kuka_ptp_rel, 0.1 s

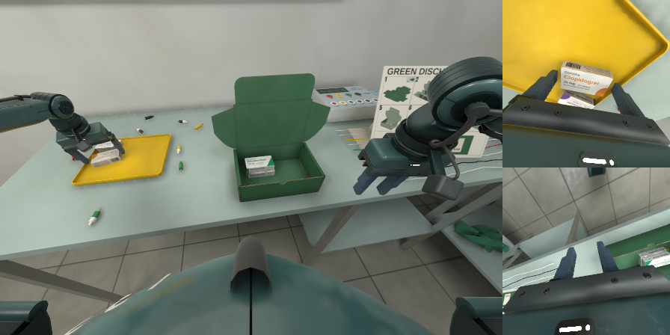R joints 103 70 -89 135 -82 94 -115, 333 -253 147, 10 0 -100, 1 100 0, 40. L joints 101 56 -121 60 101 -62 30, 568 517 31, 21 9 -97, -46 89 -1, 101. Torso joints 361. Base. Head 0 46. Camera 110 0 440, 70 0 -72, 0 -100 0

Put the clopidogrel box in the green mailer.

L: PTP_REL {A1 0.08, A2 0.13, A3 -0.04, A4 0.25, A5 -0.10, A6 0.01, A7 0.12}
L: GRIP(98.4)
